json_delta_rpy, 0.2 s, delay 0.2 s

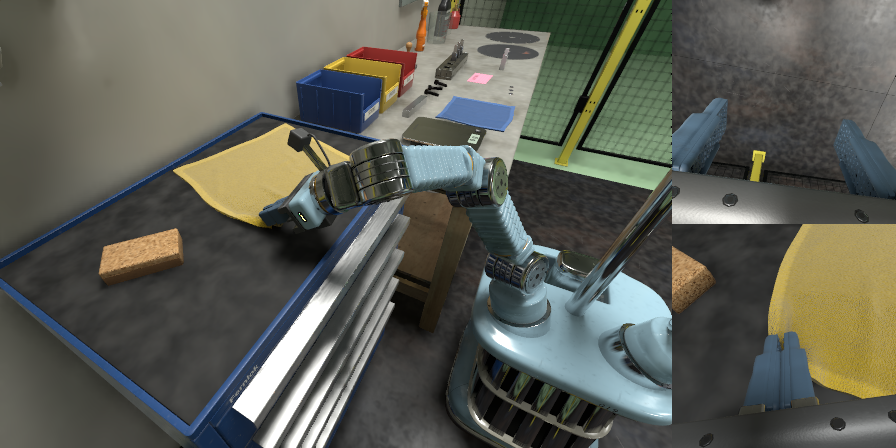R 468 -644 990, 12 -82 -56, -99 -14 0, 4. L 424 202 947, 0 0 -100, 0 100 0, 94. Camera 781 -333 1346, -65 -38 -66, -49 87 -2

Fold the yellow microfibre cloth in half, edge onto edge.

{"right": {"position": {"x": -21.0, "y": 6.1, "z": 22.0}, "rotation": {"roll": -0.4, "pitch": 0.1, "yaw": -2.8}, "grip": 0.06}, "left": {"position": {"x": 0.0, "y": 0.1, "z": 0.0}}}
